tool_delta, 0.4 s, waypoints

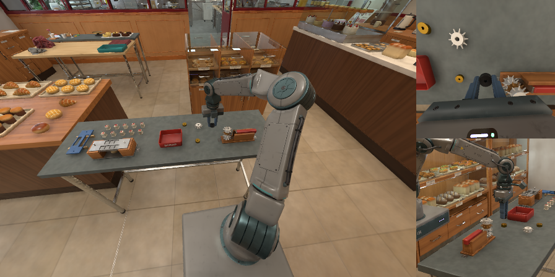R 24 539 604, 1 100 -1, 98 0 21, 27. Base. Camera 637, 0 74 67, 100 0 0

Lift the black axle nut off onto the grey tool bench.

R513480569500501503473 B500500500
